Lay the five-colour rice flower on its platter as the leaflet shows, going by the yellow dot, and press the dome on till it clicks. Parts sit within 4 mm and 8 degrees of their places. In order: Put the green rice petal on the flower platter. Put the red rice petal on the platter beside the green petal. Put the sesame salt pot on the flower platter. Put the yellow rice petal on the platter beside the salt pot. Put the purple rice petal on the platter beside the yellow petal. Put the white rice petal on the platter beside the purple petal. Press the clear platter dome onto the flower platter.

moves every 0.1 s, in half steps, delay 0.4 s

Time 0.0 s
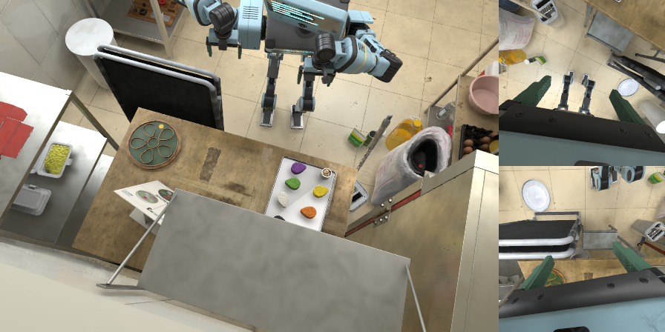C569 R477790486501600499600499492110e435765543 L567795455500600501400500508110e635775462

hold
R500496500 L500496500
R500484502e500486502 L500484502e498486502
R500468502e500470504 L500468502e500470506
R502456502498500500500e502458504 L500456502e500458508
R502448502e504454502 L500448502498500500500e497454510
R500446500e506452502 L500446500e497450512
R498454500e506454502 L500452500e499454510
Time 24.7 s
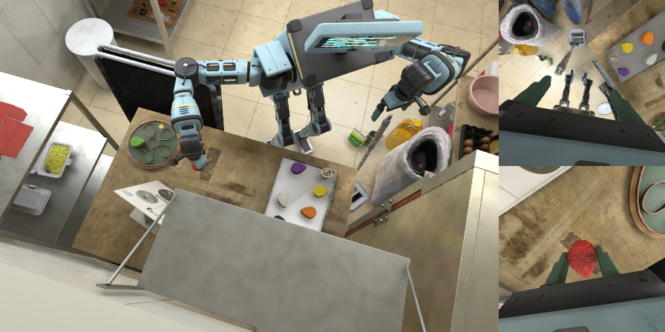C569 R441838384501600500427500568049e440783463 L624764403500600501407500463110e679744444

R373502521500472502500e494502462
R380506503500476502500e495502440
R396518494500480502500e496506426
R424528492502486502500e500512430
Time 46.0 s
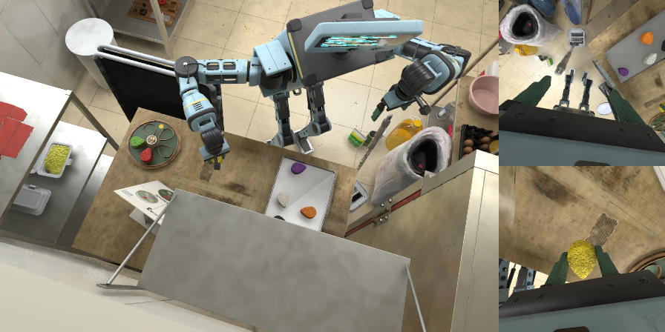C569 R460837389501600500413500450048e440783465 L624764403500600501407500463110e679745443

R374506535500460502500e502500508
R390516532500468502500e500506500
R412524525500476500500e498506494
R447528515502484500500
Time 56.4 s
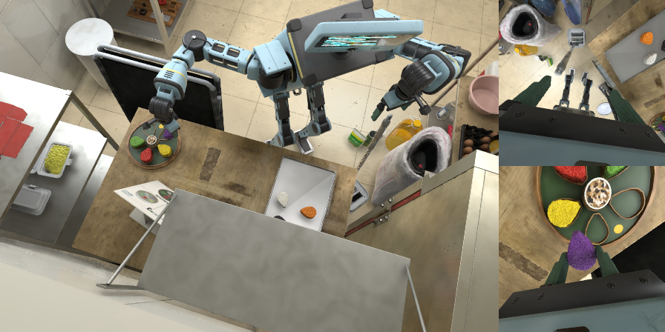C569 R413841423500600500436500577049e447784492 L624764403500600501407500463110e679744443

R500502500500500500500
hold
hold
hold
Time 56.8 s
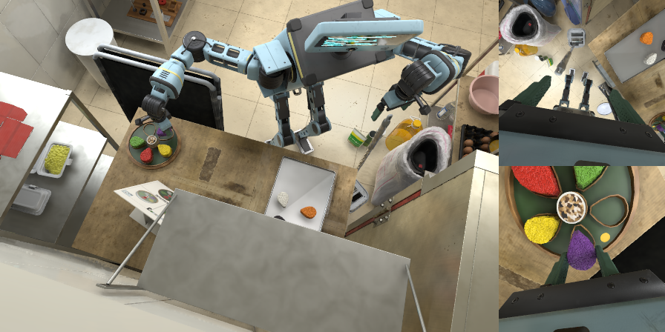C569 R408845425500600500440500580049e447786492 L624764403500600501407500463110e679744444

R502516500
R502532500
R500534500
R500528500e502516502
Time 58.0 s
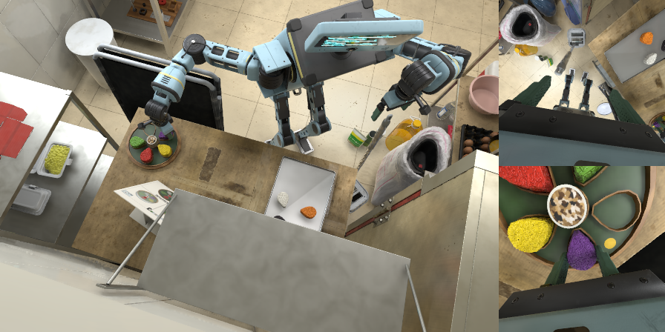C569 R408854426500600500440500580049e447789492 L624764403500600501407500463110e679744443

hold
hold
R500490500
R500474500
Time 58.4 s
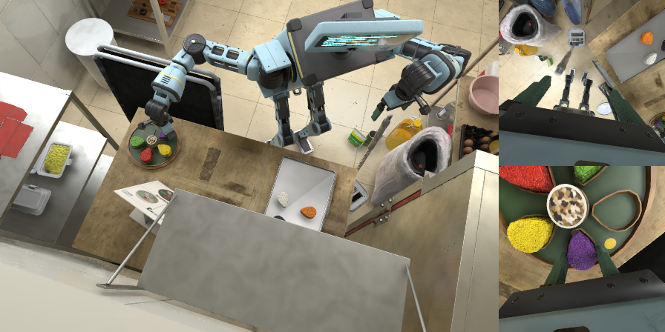C569 R408855426500600500440500580064e447789492 L624764403500600501407500463110e679744444

R510452493500498500500
R529430482500494500500e500478502
R556430467500488500500e500480500
R585452449500484500500e496486492
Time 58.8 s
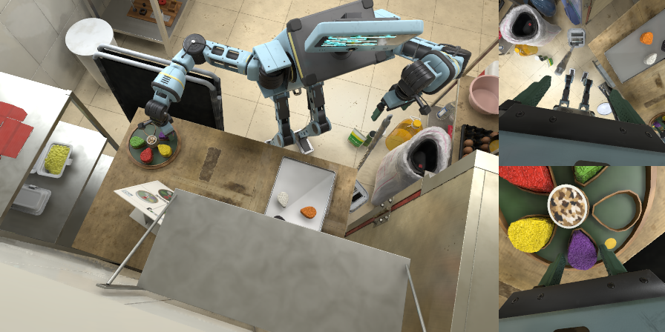C569 R408853426500600500440500580064e447788492 L624764403500600501407500463110e679744444

R602478438500480498500e491492479
R608492434500478498500e486498465
R610500434500474498500e484500457
R610502434500472498500e481502443
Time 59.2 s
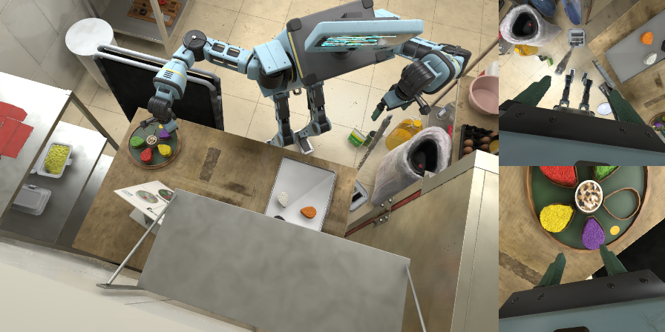C569 R420839419499600500434500575064e447784492 L624764403500600501407500463110e679744443

R608500434500472498500e482502437
R608500432500470500500e483498421
R610502434500468500500e483502415
R608500434500468498500e488504403
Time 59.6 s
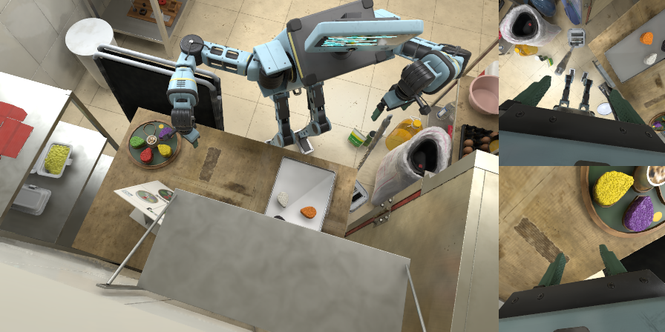C569 R443839406500600500421500562064e443784483 L624764403500600501407500463110e679744443

R608502434500468498500e494500395
R610504436500468498500e502502388
R610498434498468498500e511502384
R608500434500468500500e519504379
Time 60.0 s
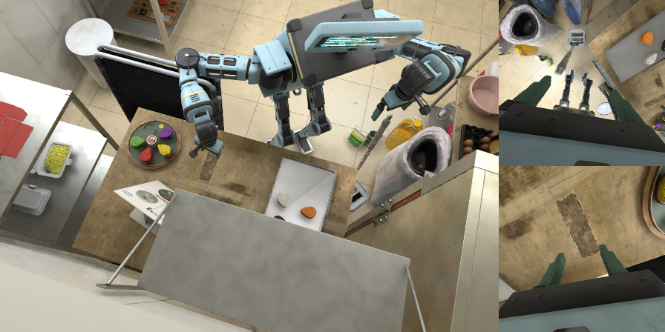C569 R467838392499600500409499542064e440784464 L623763403500600500407500463110e679744444

R608502434500470500500
R608502436500470500500
R608500436500472500500
R608500434498474498500
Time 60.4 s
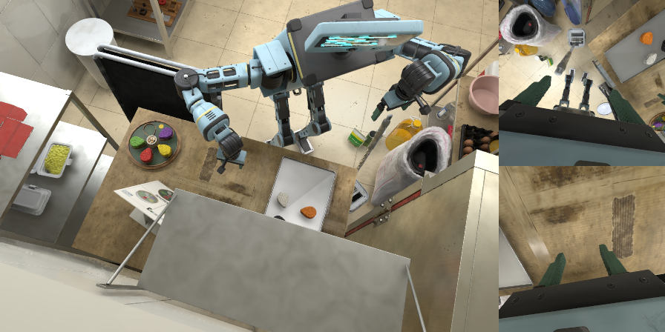C569 R490838378500600500402499519064e443784439 L624764403500600501407500463110e679744444

R608502434498476498500
R608506434500478500500e578502400
R600514442500482500500e579500414
R583522451498486500500
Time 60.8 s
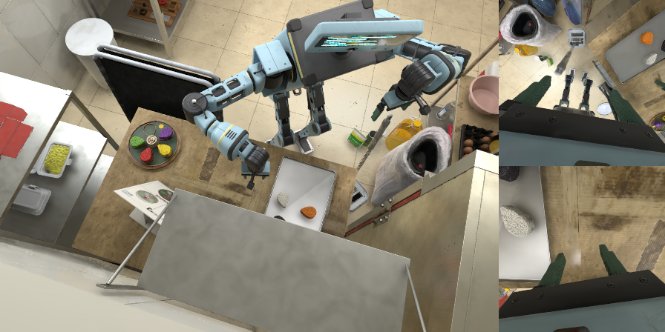C569 R514838365500600500400500498064e454785413 L624764403500600501407500463110e679744443

R556528465498490500500
R529530482
R510522493
hold
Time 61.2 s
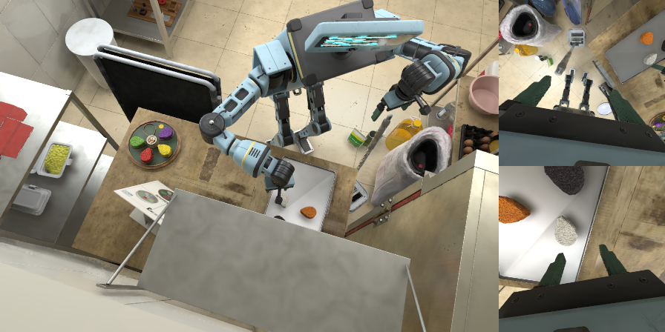C569 R535841353500600500401500485064e471786395 L624764403500600501407500463110e679744444

hold
hold
hold
R500516498500496498500
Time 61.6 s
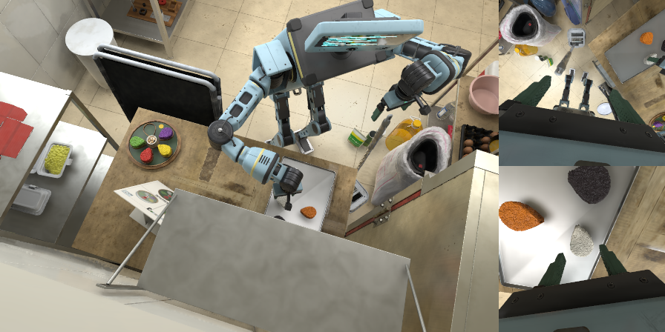C569 R539846350499600500402499483064e475788392 L624764403500600501407500463110e679744444

R500532496500494498500
R498540498500496500500
R500538500
R500530500
R500522502
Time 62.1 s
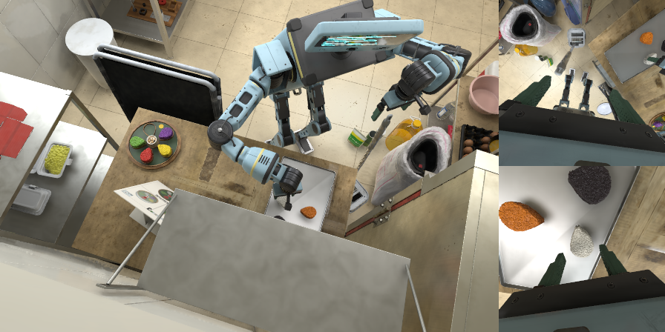C569 R539848350500600500402500481064e475789392 L624764403500600501407500463110e679744444

hold
R500504500
hold
hold
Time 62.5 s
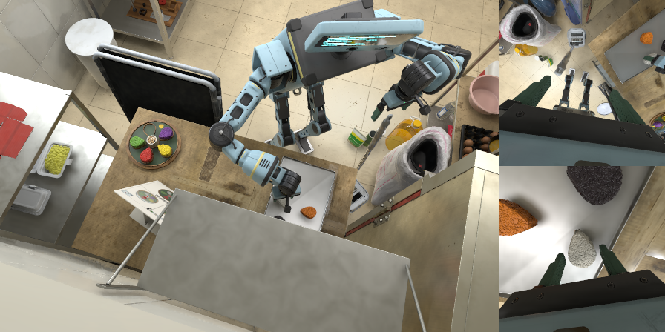C569 R539855350500600500402500480064e475792392 L624764403500600501407500463110e679744444

R500500500500500500480
hold
hold
hold
hold
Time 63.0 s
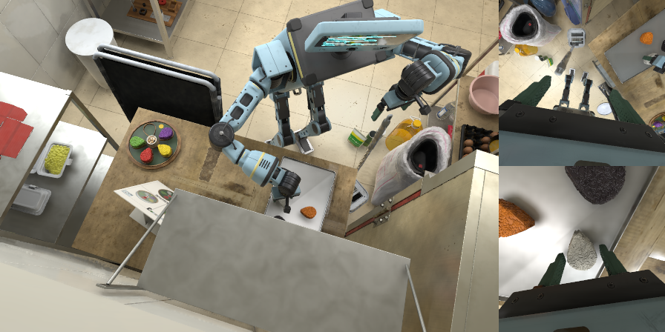C569 R539856350500600500402500480064e475792392 L624764403500600501407500463110e679744444

hold
R500490500
R500472500
R490446503
R471420514
R444420531500498500500
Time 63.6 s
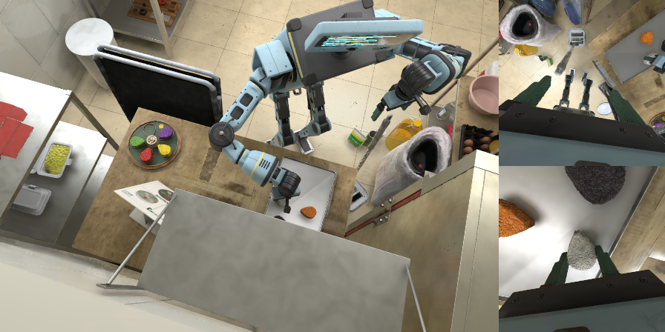C569 R539856350500600500402500480049e475792392 L624764403500600501407500463110e679744444

R413444551
R390472562502498500500
R384490565
R384498565502498500500
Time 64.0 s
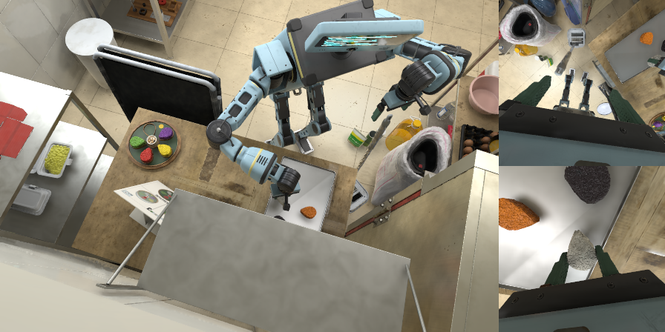C569 R535843352500600499402500479049e469787397 L624764402500600501407500463110e679744444

R384500565502496500500
R384498565e447496623 Le500502500
R384498565500496500500e459502624
R384500565500496500500
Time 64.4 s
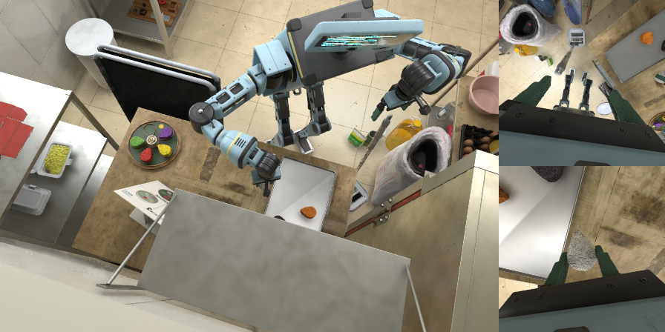C569 R512838364500600499402500478049e451785418 L623764403500600501407500463110e679744444

R384500565
R382500567502496502500
R382498565e500500606
R382498565502496500500e506504597
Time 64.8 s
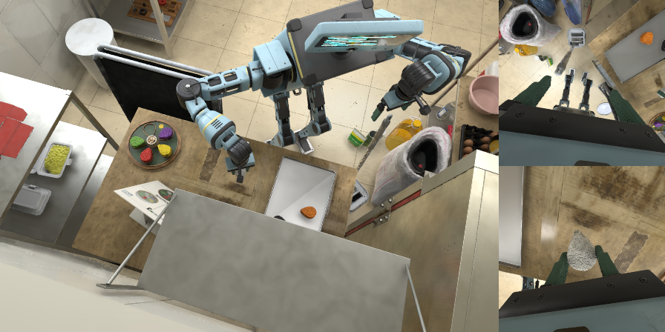C569 R487837378501600499403501475049e442784445 L624764403500600501407500463110e679744443

R384500565500496500500e511502591
R384500565e515500581
R384500563500498502500e516500567
R382498565502496500500e515500553
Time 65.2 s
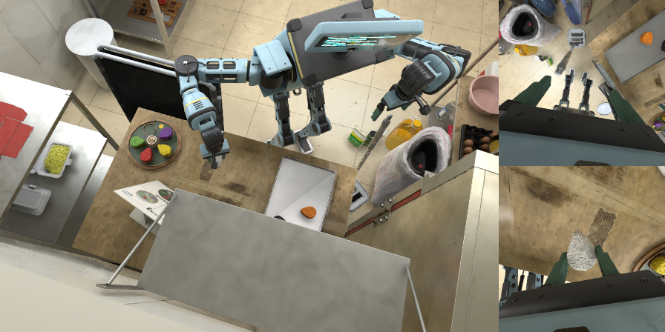C569 R461838392500600500404500473049e441784469 L624764403500600501407500463110e679745443

R384498565e512498541
R384500565502496502500e510500531
R382500565e505500516
R384500565500498502500e502500506
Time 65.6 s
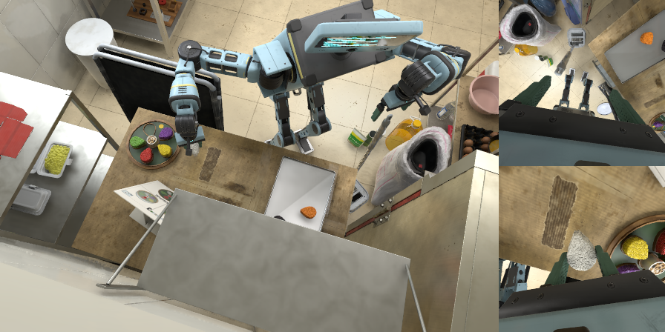C569 R436838405501600499404500471049e444784483 L624764403500600501407500463110e679745443

R384504565500498500500e498500496
R392510560e497502488
R409520549500498502500e491506477
R436528532e493510480
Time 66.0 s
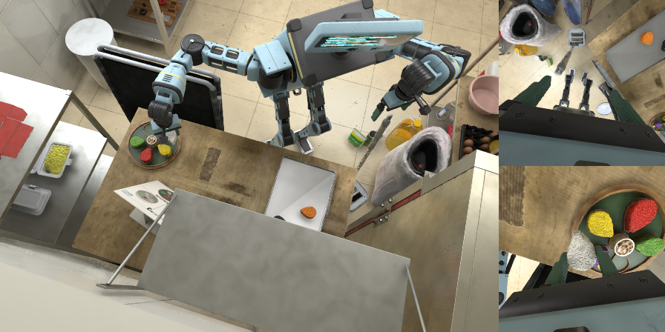C569 R411838419501600500405501468049e445784488 L624764403500600501407500463110e679744444

R467528516502498502500e495512486
R488520503
R496510500
hold
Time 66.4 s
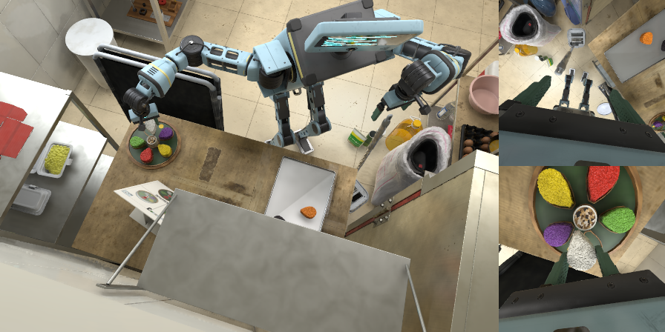C569 R389841431501600499406501467049e444786484 L624764403500600501407500463110e679745443

hold
R504516498500502500500
R506534498500506500500
R504536500
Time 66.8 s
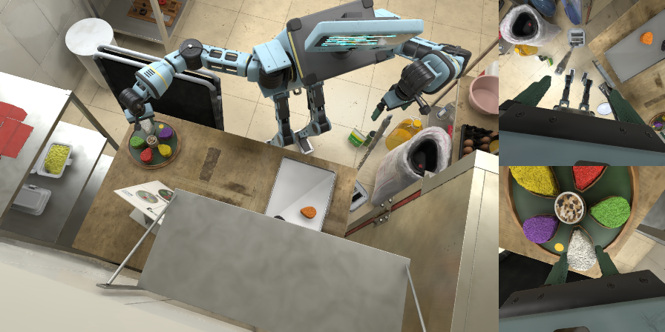C569 R386845432500600500406500467049e444787483 L624764403500600501407500463110e679744443

R500528500
R500522500
R500518500
R500512500
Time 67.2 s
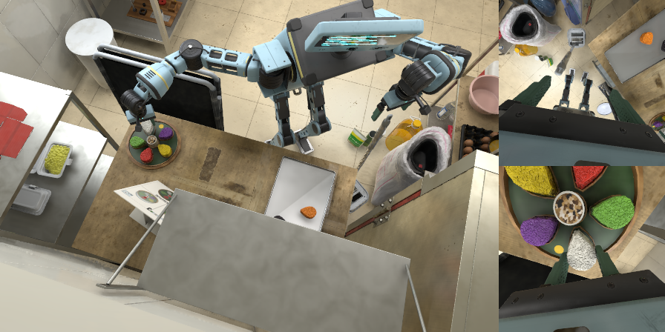C569 R387850432500600500405500469049e444789484 L624764403500600501407500463110e679744443

R500510498
hold
hold
R500502496498500500511
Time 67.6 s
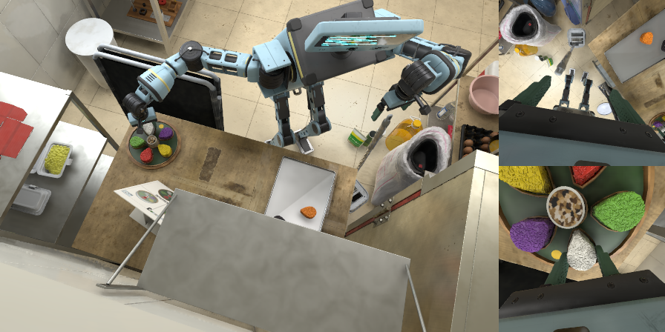C569 R387854432500600500405500469049e444790483 L624764403500600501407500463110e679744443

hold
hold
hold
R500496502
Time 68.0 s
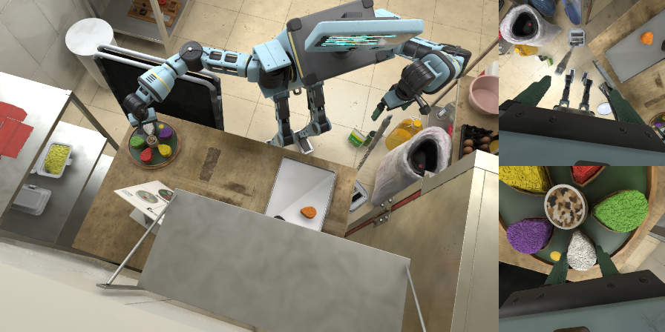C569 R387855432500600500405500469051e444790483 L624764403500600501407500463110e679744443

R500482502
R500462500e500488502
R504428496e500476504
R511398489498502498500e502464506
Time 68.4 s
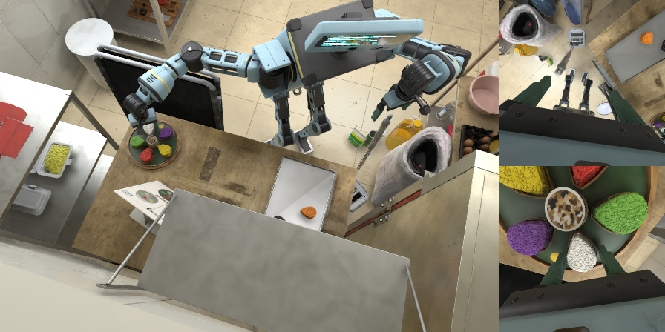C569 R387855432500600499405500469060e444790483 L624764403500600501407500463110e679744443

R528386472494504498500e502458506
R547398455492506498500e504464506
R570426434492506498500e502478502
R587456417492506498500e498492494
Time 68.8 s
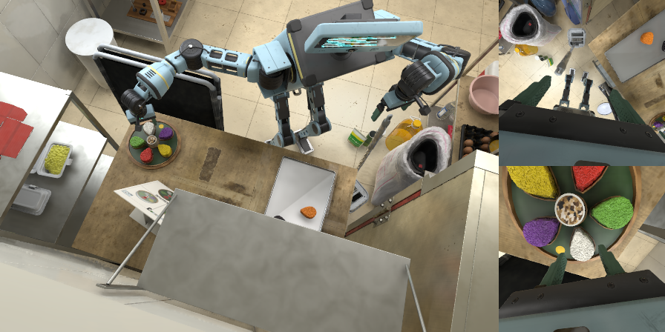C569 R388840431501600499405500470060e444785484 L623763403500600500407500463110e679744444

R595482407492506498500e497502488
R600496406490508497500e493508480
R600500406488508495500e492508473
R600500406486508495500e490508465
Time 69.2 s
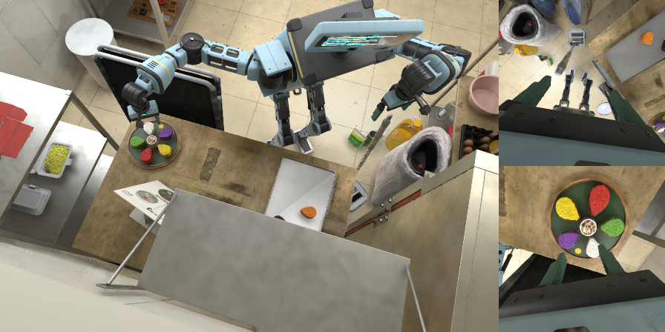C569 R402823418502600493404500474060e444780485 L624764403500600501407500463110e679744443

R600500406486508497500e490508461
R600500404486508497500e489510451
R600500404486508497500e489506443
R600500406486508497500e491500439
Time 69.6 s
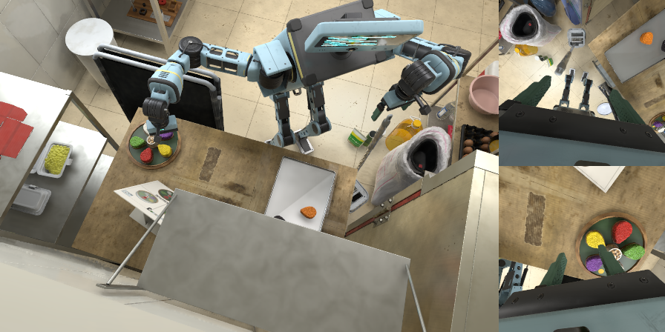C569 R423822399503599485402500479060e443781480 L624764403500600501407500463110e679744443

R597500407486508497500e494500432
R596500405486508497500e494506426
R598500403486508499500e499504414
R598498403486508499500e505502406
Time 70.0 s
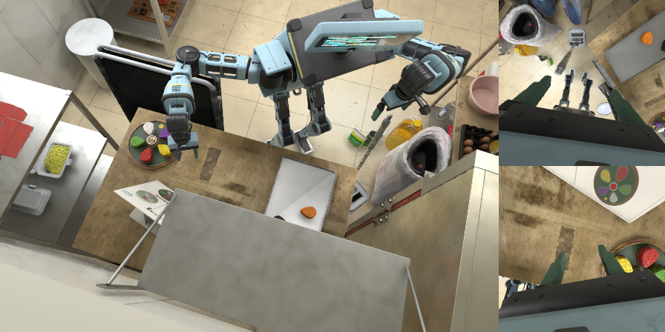C569 R445822378503597476401500485060e441782468 L624764403500600501407500463110e679745443

R596502403486510499500
R592496401484510499500
R590500403486508499500
R590500401486508499500
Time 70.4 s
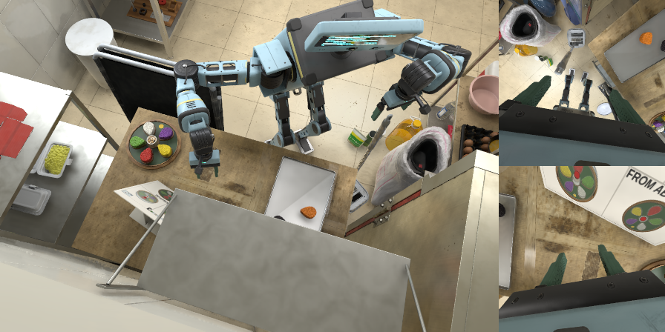C569 R466822359503594467400500492060e441783449 L624764403500600501407500463110e679745443

R588498397486508499500
R584498395488508501500
R580498392488506501500
R572500390488506501500e572500402
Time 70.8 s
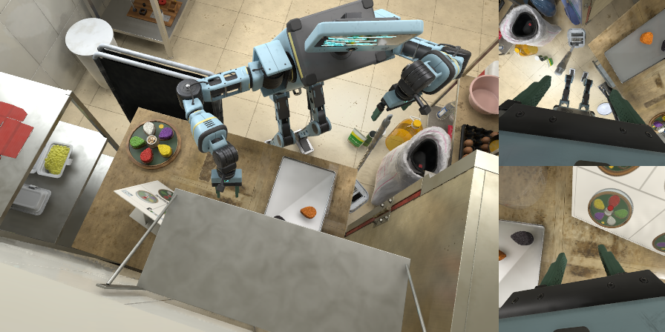C569 R486822338501590457400500499060e447783427 L624764403500600501407500463110e679744443

R563498383488508501500e582498407
R549494379488506501500e585502417
R525502383492504502500e584504429
R503502386492504502500
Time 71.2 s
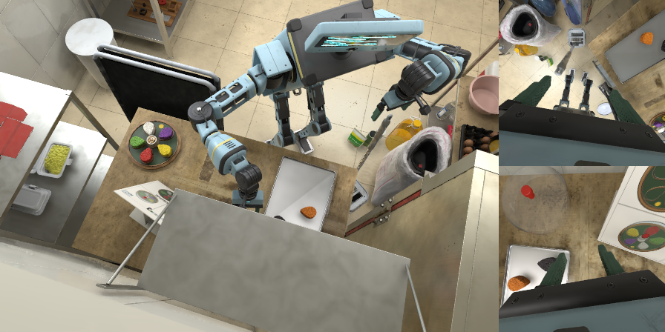C569 R504822315498587451400500504060e461785405 L624764403500600501407500463110e679744443

R492508397492504502500
R489518411494504502500
R488526431
R490528459496502502500
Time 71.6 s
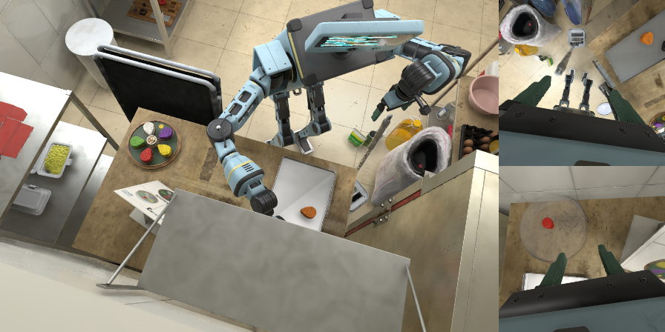C569 R512821290496584445400501508060e480786389 L624764403500600501407500463110e679744443

R491522483
R492510496498500502500
hold
hold
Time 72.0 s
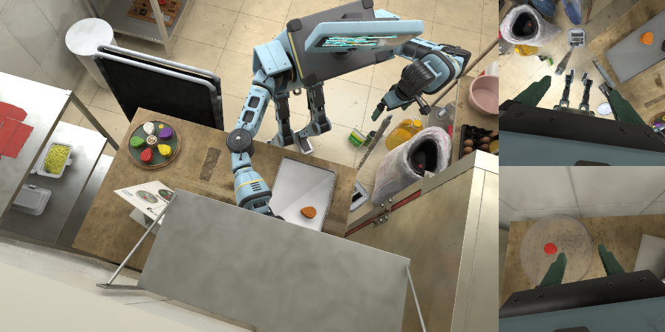C569 R511826275495582443401501510060e496787381 L624764402500600501407500463110e679744443

hold
hold
hold
R498500502
hold
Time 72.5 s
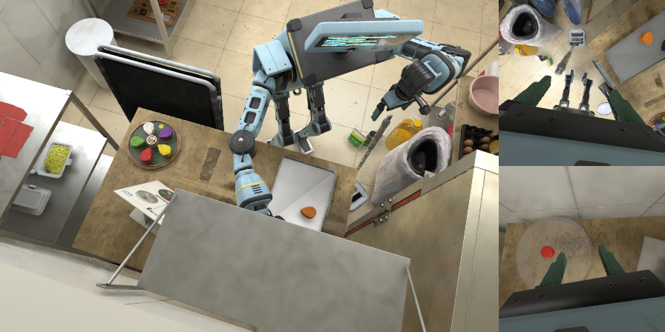C569 R510828275494582443401500510060e496788381 L624764403500600501407500463110e679744443

hold
hold
B502502500
B509508501
B518516503
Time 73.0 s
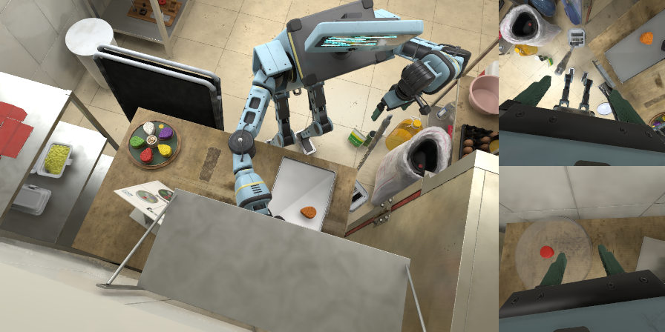C569 R510828275494582443401500510060e495788381 L624764403500600501407500463110e679744443

R506502496 B527523504
B531527504
B529526504
B523520503
B513511501
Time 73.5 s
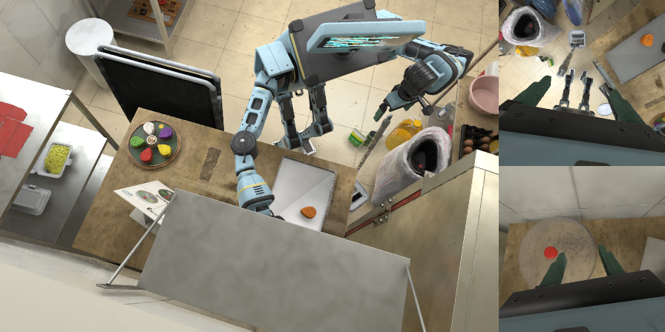C569 R516828272495582443400500510060e504788377 L629764400500600500407500462110e687744440

hold
hold
hold
hold
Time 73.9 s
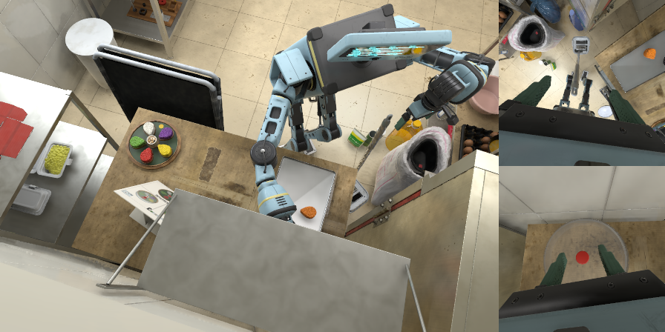C569 R534828264495582443400500509060e517788370 L645764393500600501408500461110e700744435

hold
hold
hold
hold
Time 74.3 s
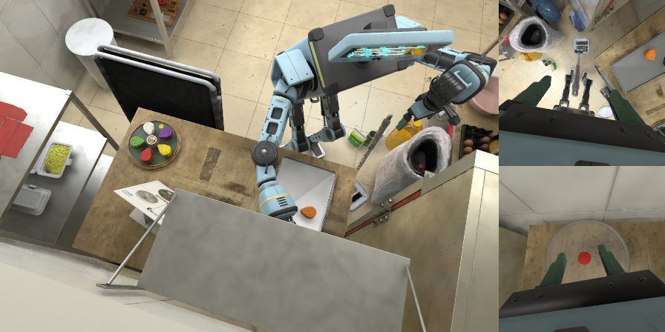C569 R532828264495582443400500509060e516788370 L644764394500600501408500462110e699744435

hold
R502518502500500500484
R502534504
R500542504
